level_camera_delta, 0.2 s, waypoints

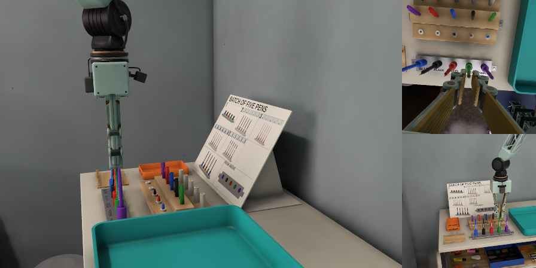R -219 264 946, 0 100 0, 24 0 -97, 15. Camera 1223, 0 21 98, 100 1 0

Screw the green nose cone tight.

R500499500500500500500
